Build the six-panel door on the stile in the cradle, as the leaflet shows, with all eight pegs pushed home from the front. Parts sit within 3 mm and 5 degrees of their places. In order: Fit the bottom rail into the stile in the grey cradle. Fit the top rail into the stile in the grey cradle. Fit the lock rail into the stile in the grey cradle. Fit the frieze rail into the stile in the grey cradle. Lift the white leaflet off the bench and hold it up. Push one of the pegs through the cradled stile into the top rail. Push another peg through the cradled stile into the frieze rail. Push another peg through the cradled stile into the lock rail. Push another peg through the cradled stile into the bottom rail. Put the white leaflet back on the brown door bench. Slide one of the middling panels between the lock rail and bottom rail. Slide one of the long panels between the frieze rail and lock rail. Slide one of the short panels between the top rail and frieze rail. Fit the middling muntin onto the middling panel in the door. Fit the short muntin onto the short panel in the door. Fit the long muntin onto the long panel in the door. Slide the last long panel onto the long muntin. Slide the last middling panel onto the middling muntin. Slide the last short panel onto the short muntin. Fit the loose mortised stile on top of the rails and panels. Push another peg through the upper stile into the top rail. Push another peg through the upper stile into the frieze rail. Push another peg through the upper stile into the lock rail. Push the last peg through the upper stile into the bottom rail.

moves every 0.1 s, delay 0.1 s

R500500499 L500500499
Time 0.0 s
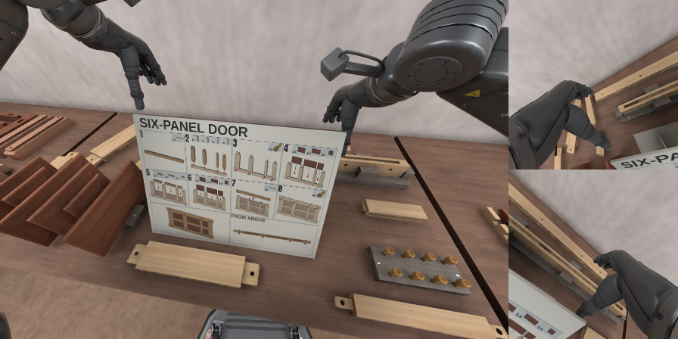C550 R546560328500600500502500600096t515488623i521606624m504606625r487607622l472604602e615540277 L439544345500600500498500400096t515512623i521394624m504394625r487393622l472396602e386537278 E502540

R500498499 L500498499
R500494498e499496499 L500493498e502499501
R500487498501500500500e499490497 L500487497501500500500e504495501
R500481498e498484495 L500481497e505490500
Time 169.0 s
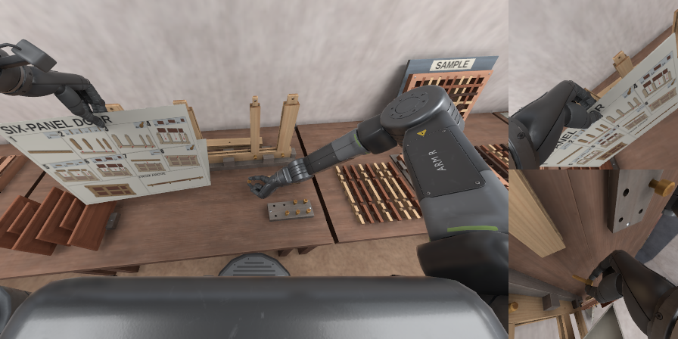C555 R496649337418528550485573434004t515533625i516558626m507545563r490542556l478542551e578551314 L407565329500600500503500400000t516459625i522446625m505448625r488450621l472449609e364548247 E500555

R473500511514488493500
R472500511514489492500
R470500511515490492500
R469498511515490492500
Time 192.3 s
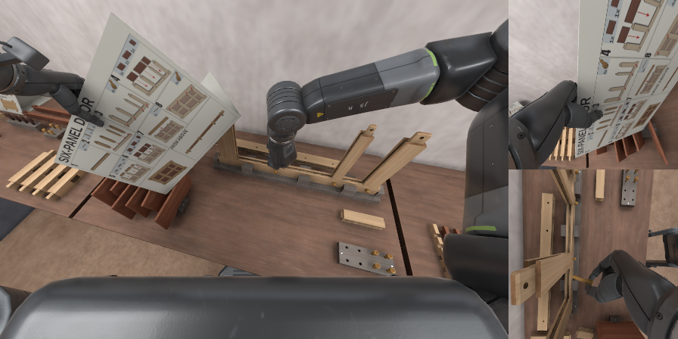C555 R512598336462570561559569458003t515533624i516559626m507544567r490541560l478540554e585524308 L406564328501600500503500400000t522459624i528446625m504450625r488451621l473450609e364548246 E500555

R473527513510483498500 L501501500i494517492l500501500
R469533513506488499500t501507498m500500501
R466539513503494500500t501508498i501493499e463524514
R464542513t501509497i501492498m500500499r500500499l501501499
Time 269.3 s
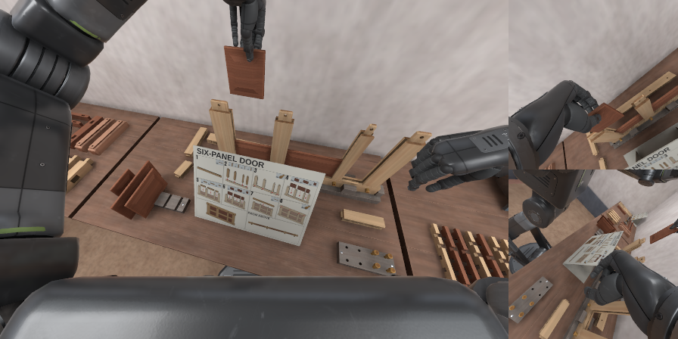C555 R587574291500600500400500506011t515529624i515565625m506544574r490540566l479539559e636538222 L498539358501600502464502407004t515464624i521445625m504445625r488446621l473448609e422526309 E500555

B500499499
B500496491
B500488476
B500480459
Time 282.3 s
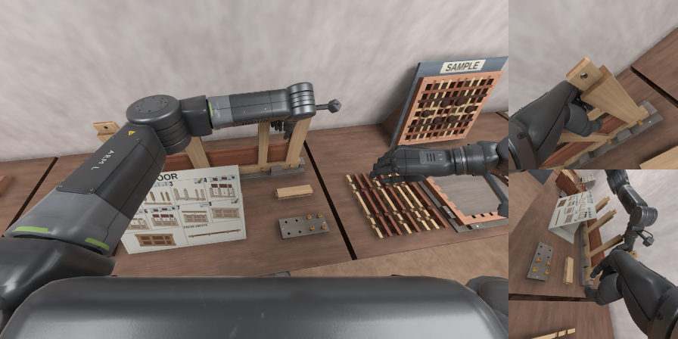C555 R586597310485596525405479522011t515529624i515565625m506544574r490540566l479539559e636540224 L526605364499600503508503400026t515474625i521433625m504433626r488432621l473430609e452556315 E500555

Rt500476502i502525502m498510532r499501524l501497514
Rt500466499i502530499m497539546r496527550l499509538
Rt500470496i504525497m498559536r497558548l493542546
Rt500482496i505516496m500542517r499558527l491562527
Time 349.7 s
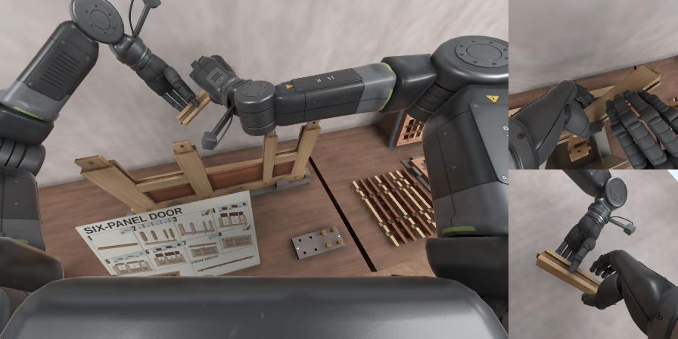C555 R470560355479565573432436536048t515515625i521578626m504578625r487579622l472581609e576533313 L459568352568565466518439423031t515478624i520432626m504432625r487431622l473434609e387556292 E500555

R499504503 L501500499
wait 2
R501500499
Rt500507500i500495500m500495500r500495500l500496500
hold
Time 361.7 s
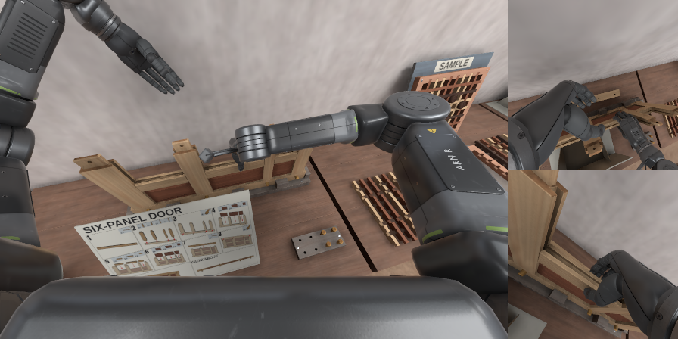C555 R486613334498600500469499595024t515526624i521565626m505565625r487564622l472563609e574554315 L447556358568565466518439423050t515486625i521421626m504421626r488420622l473418609e389549293 E500555

Rt500499500i500502500m500502500r500502500l500502500
Rt500499500i500502500m500503500r500503500l500503499
Rt500498500i500503500m500503500r500503500l500503500
Rt500493500i500508500m500508500r500510500l500511500
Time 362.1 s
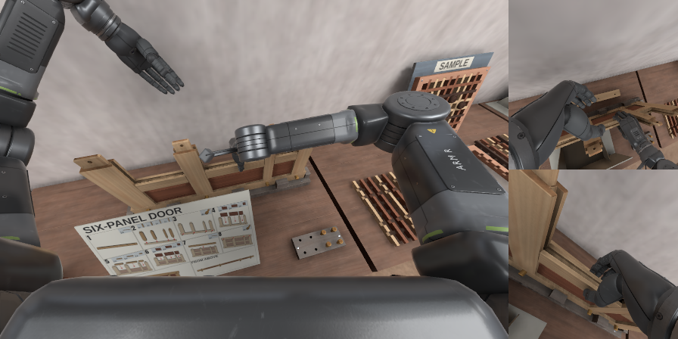C555 R486613334498600500469499595029t515524625i521567626m505567625r487566622l472565609e574554315 L447556358568565466518439423050t515486625i521421626m504421626r488420622l473418609e388549293 E500555

Rt500495500m500506500l500511500
Rr500506500
Ri500501499
Rl500501500
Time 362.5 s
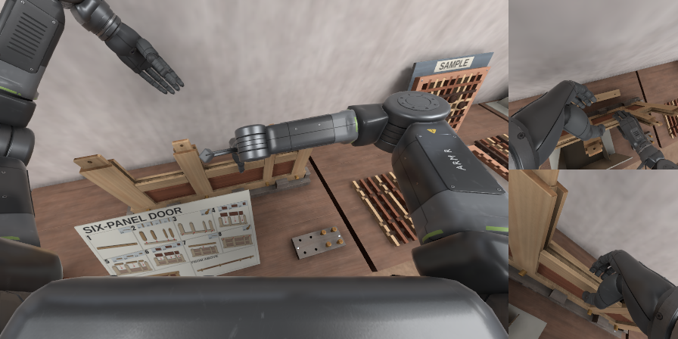C555 R486613334498600500469499595040t515519624i521575626m505574625r487575622l473576609e574554315 L447556358568565466518439423050t515486625i521421626m504421626r488420622l473418609e389549293 E500555

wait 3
Rt500501500
Rm499501500
hold
hold
R501489499
R501476499t500503500i500498500m500497500r500496500l500498500
R500463499501499500500t500505500i500496500m500495500r500494500l500495500
R498458497501497500500t500505500i500496500m500495500r500494500e500474499
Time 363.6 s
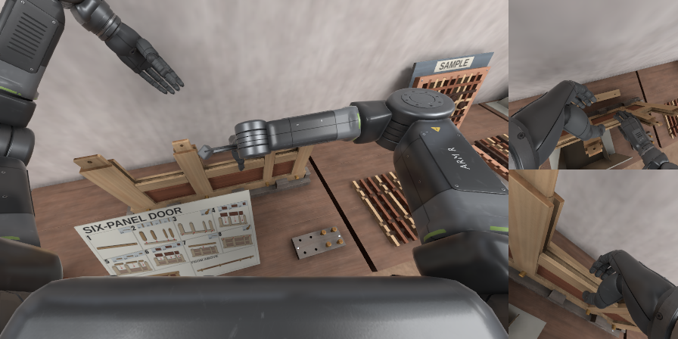C555 R486608334498600500469499595039t515520624i521574625m504574625r487574622l472576609e574552315 L447556358568565466518439423050t515486625i521421626m504421626r488420622l473418609e388549293 E500555

R495453494501494499500t500505500i500496500m500495500r500495500l500495500e499468499
R491451490501492499500i500496500m500496500l500496500 Le498497498
R486455486501490499500t499500500i500501500m500499500
R483453484501489499500t500506498i500498499m500498499l500499500
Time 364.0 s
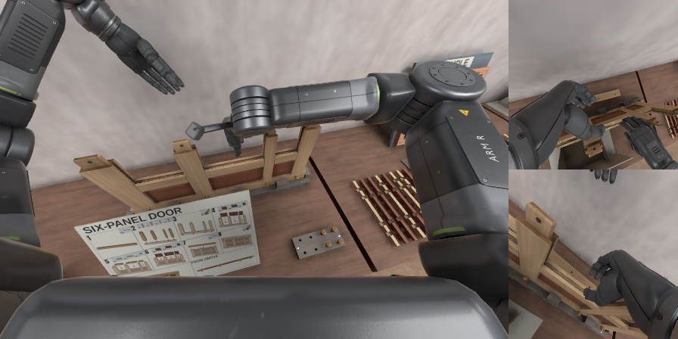C555 R484590332499600502462498593027t515526625i521569625m504567625r487567622l472570609e574540314 L447557358568565465518439423050t515486625i521421626m504421626r488420622l473418609e388549293 E500555

R481459481501487499500t500501500i500499500m500499500
R478460479501485499500t500504499m500498500
R475468477501483499500t501510497i500495499m500497499
R474475476501483499500t502518495i499491498m501495498
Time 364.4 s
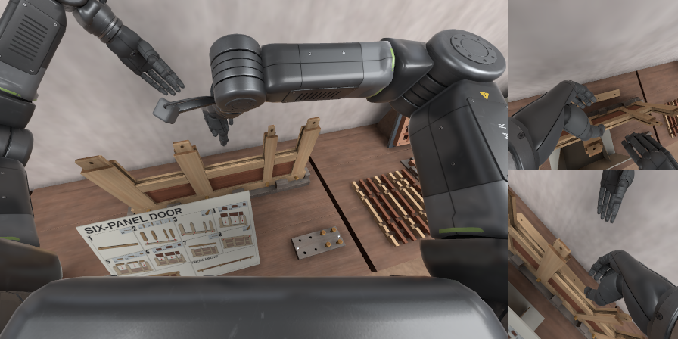C555 R476573325500600503446497584023t515529624i521568625m504566625r487567622l472569609e568531314 L447557358568565466518439423050t515486625i521421626m504421626r488420622l473418609e388549293 E500555

R474486476500482499500t500495501i500500501m500502500
R476493478500483499500t499489503m500503501
R485499486500489500500
R495501494500496500500
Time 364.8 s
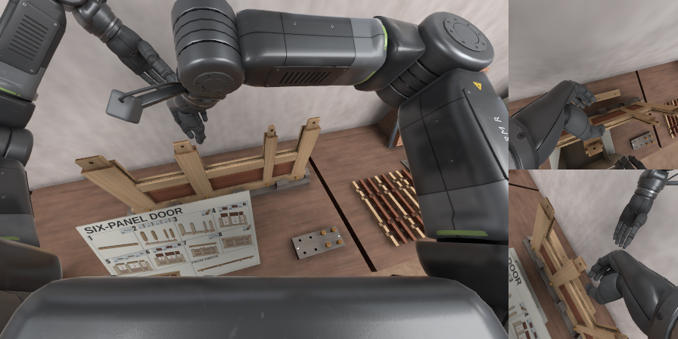C555 R466565316501600504427498568018t516532623i521565625m504565625r487567622l472569609e561528314 L447557358568565466518439423050t515486625i521421626m504421626r488420622l473418609e388549293 E500555

hold
R502500499
hold
hold
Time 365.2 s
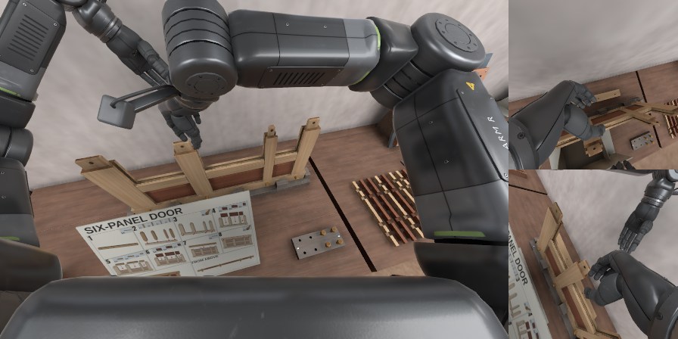C555 R464566315501600504425498566024t515528624i521566626m504566625r487567622l472569609e559528314 L447557358568565466518439423050t515486625i521421626m504421626r488420622l473418609e388549293 E500555

hold
B499502501
B497507503
B494515506
B490524509
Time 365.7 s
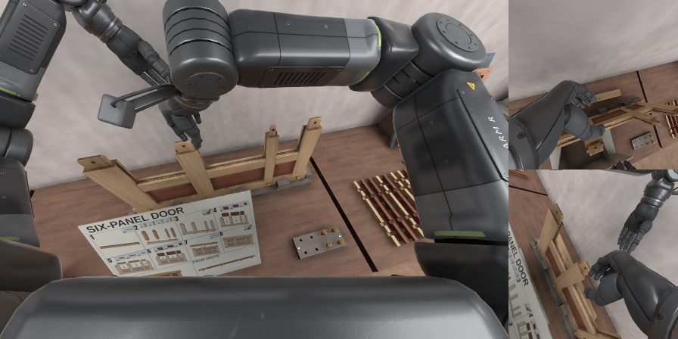C555 R464565315501600504425498566024t515528624i521566626m504566625r487567622l472569609e559528314 L447557358568565465519439423050t515486625i521421626m504421626r488420622l473418609e387549292 E500555

B486532512
B483538515
B480544517
B478549519
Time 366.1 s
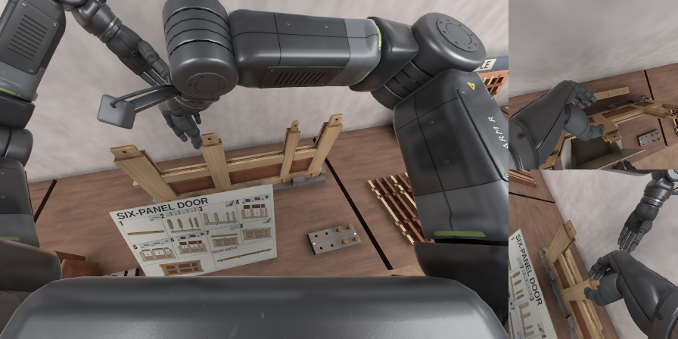C555 R464565315501600504425498566024t515528624i521566626m504566625r487567622l472569609e559528314 L447557358568565466518439423050t515486625i521421626m504421626r488420622l473418609e388549292 E500555

B476553520
B475556522
B474558523
B474559524
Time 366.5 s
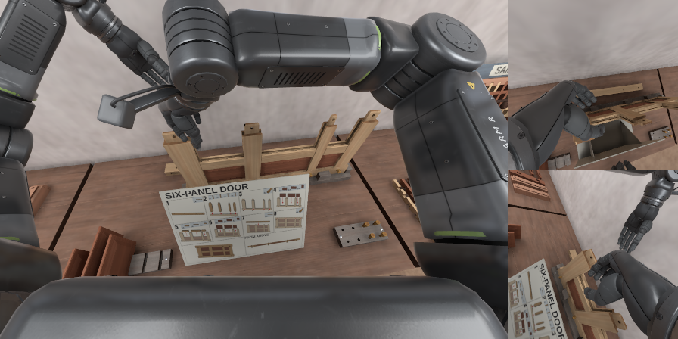C555 R464565315501600504425498566024t515528624i521566626m504566625r487567622l472569609e563528315 L447557358568565466518439423050t515486625i521421626m504421626r488420622l473418609e392549295 E500555

B474558523
B475557522
B476554521
B478550519
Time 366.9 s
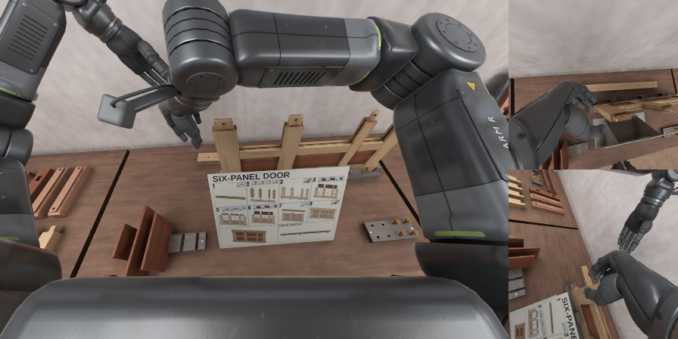C555 R464565315501600504425498566024t515528624i521566626m504566625r487567622l472569609e563528315 L447557358568564466518439423050t515486625i521421626m504421626r488420622l473418609e392549295 E500555

B480544517
B483538515
B485532513
B489525510
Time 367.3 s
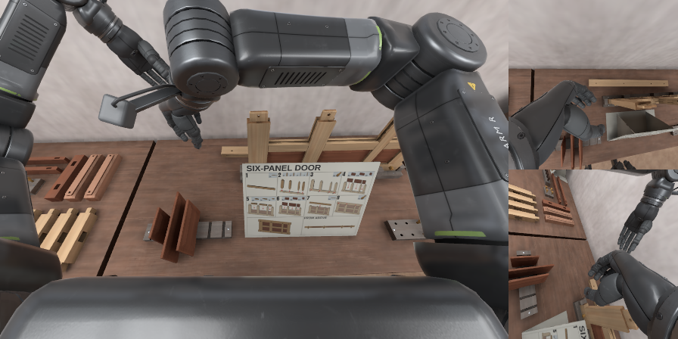C555 R465565315501600504425498566024t515528624i521566626m504566625r487567622l472569609e562528315 L447557358568564466518439423050t515486625i521421626m504421626r488420622l473418609e391549294 E500555

B493518507
B497509503
hold
hold
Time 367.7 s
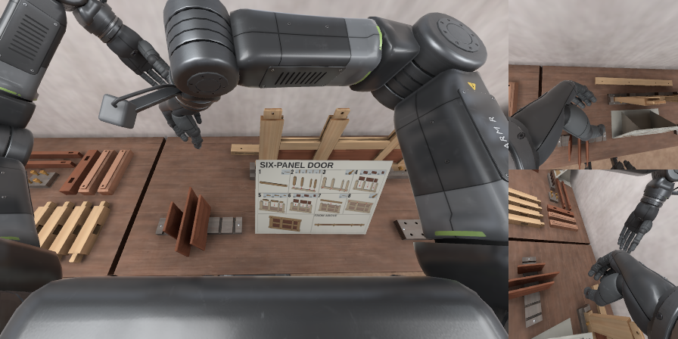C555 R465565315502600504425498566024t515528624i521566626m504566625r487567622l472569609e561528314 L447557358568564466518439423050t515486625i521421626m504421626r488420622l473418609e389549293 E500555

hold
hold
hold
hold
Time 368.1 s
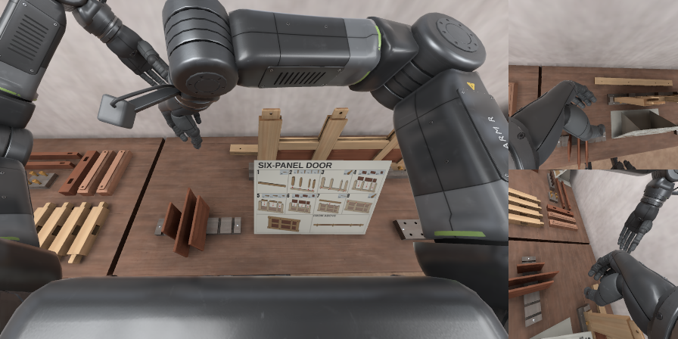C555 R464565315501600504425498566024t515528624i521566626m504566625r487567622l472569609e559528314 L447557358568565466518439423050t515486625i521421626m504421626r488420622l473418609e388549293 E500555

hold
R500501498500499500500 L502500499
R491506490500493500500 L506500499
R481511482500486500500 L509499499
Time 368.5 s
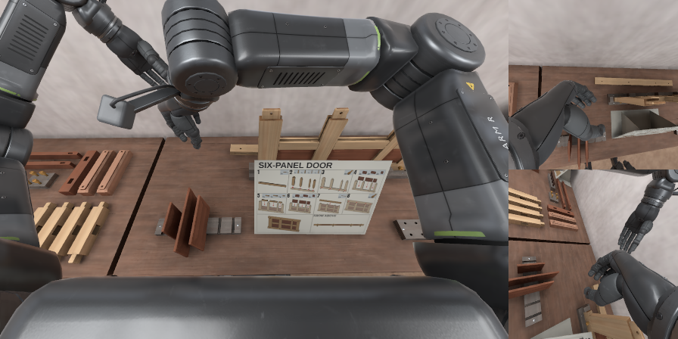C555 R464566314501600504424498565024t515528624i521566626m504566625r487567622l472569609e559528314 L447557358568565466518439423050t515486625i521421626m504421626r488420622l473418609e388549293 E500555

R476518478499482499500 L507499499
R476525478499482499500
R478531479499482500500
R479536480499482501500e483522502 L502500498
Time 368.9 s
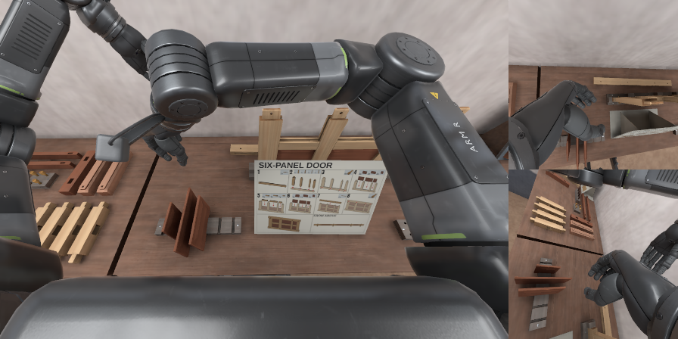C555 R455572307502600503412500547024t515528624i521566626m504566625r487567622l472569609e552533315 L449557358568565466518439423050t515486625i521421626m504421626r488420622l473418609e389549294 E500555

R480541481499482501500e485518501
R482545482499483500500
R484547484499483500500
R486548487498484501500
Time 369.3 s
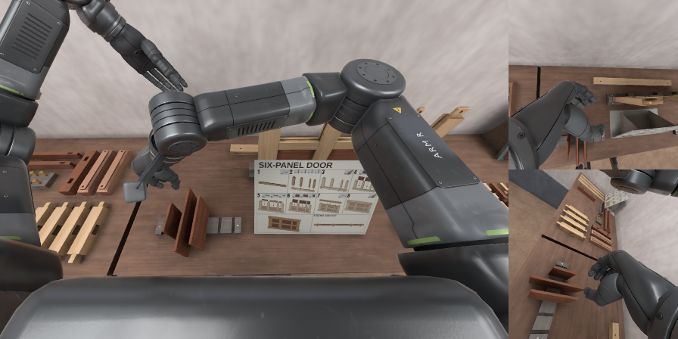C555 R446591299501600502402501521024t515528624i521566626m504566625r487567622l472569609e546541316 L449556358568565466518439423050t515486625i521421626m504421626r488420622l473418609e389549294 E500555

R489549489498485501500
R492549491499486501500e495546496
R496547494499490501500e498556492
R500542497e502554490
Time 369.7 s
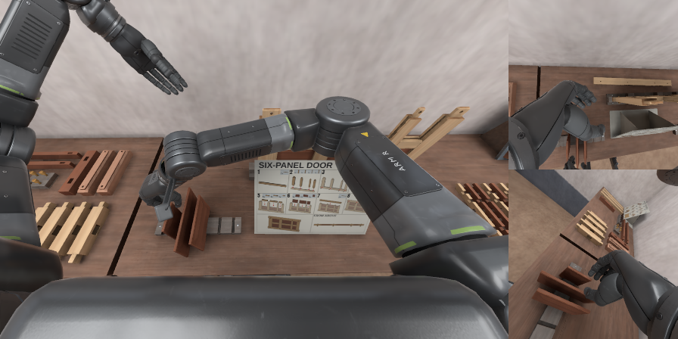C555 R441611294500600500400500500024t515528624i521566626m504566625r487567622l472569609e541557315 L449557358568565466518439423050t515486625i521421626m504421626r488420622l473418609e389549294 E500555

R502526499500499500500e501534492
hold
R501500499 L501500499
hold
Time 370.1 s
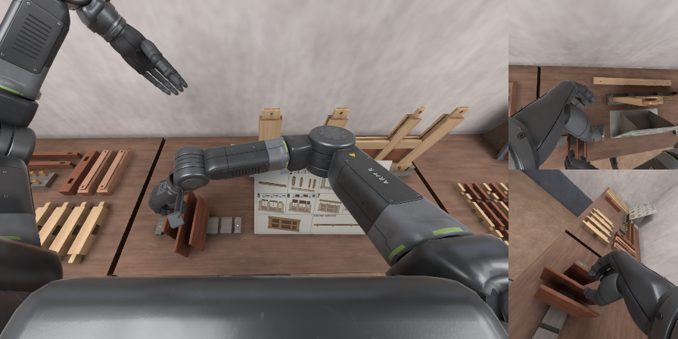C555 R441620294500600500400500497024t515528624i521566626m504566625r487567622l472569609e542572312 L449557358568565466518439423050t515486625i521421626m504421626r488420622l473418609e389549294 E500555

hold
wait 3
R500510500
R500521501501500501500e502519494
R500532500e502531489
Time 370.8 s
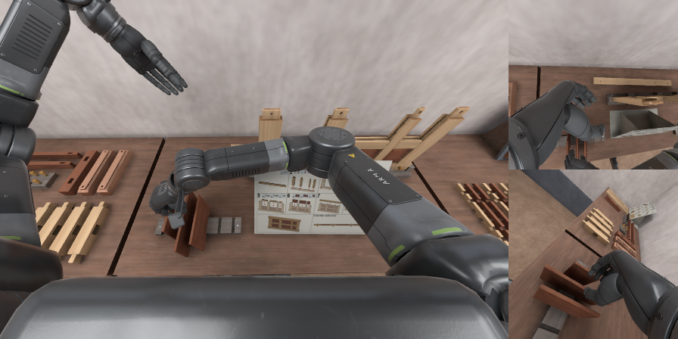C555 R441622294500600500400500497024t515528624i521566626m504566625r487567622l472569609e542572312 L449557358568565466518439423050t515486625i521421626m504421626r488420622l473418609e389549294 E500555

R501535500e503531488
R501531499e502527488
R501522499e502524488
R501513499e501516492
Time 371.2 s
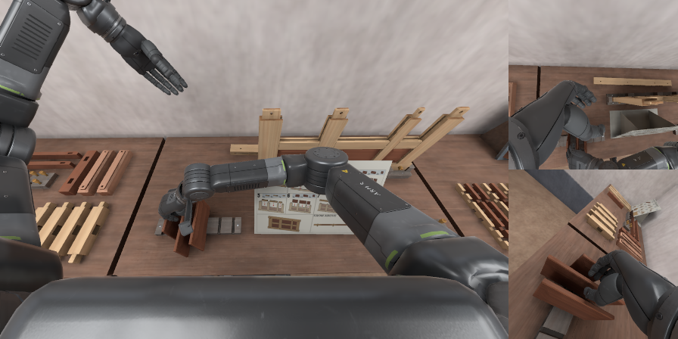C555 R441635294500600500400500497024t515528624i521566626m504566625r487567622l472569609e543584307 L449557358568565466518439423050t515486625i521421626m504421626r488420622l473418609e389549294 E500555

R501507500
hold
hold
Rt500503500i500496499m500498500r500496500l500497500
Rt500505500i500494499m500496500r500494500l500495500
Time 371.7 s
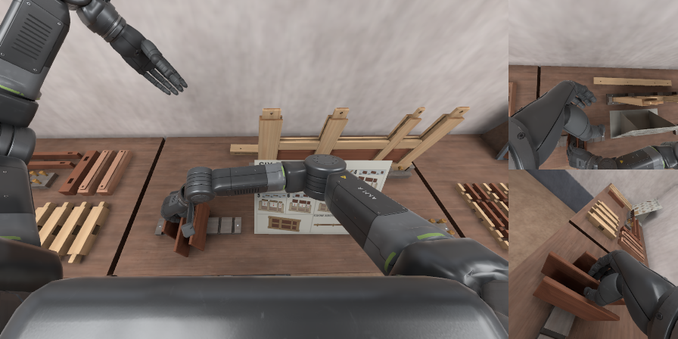C555 R441637295500600500400500497024t515528624i521566626m504566625r487567622l472569609e543588305 L449557358568565466518439423050t515486625i521421626m504421626r488420622l473418609e389549294 E500555

Ri500495500m500496500r500494500l500495500
Rt500504500i500497500m500495500r500494500l500495500
Rt500504500i500496500m500495500r500494500l500495500
Ri500496500m500495500r500494500l500494500
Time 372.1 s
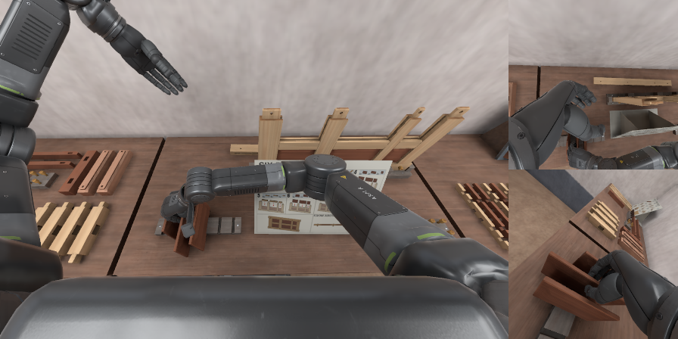C555 R441637295500600500400500497014t515533624i521560625m504561625r487560622l472563609e543588305 L449557358568565466518439423050t515486625i521421626m504421626r488420622l473418609e389549294 E500555

Ri500496500m500495500r500494499l500494500
Rt500499500m500495500r500500499l500494500
Rt500505499m500500499r500498499l500497500
Rt501514496i500496499m500499499
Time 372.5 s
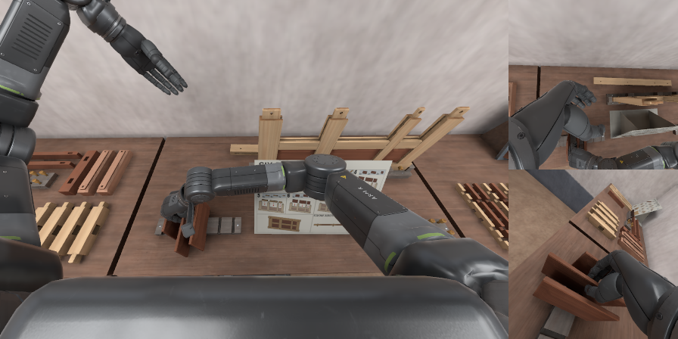C555 R441637295499600500400499497009t515532625i521557625m504556626r487555622l472556609e543588305 L449557358568565466518439423050t515486625i521421626m504421626r488420622l473418609e389549294 E500555

Rt502522493i499493497m500497498r501498499
Rt502521492i499491496r501497499
Ri499489496m501494498r501496498l501498499
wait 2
Rt502520493r500497499l500499500
